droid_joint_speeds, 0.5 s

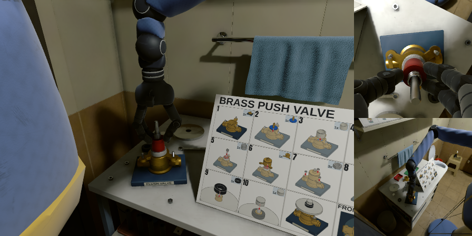R joints 88 19 -112 110 -69 -10 76, 615 17 934, 0 1 -100, -24 97 1, 29, tips 0 -26 176, 15 25 178, -15 25 178. Torso joints 878. Camera 70 -281 1276, 84 36 -42, 37 -93 -4

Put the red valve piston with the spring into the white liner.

[-0.01, -0.01, -0.03, -0.03, 0.04, -0.01, -0.02, 0.91, 0.000, 0.000, 0.000, 0.000, 0.000, 0.000, 0.000, 0.000, 0.000, -0.001]
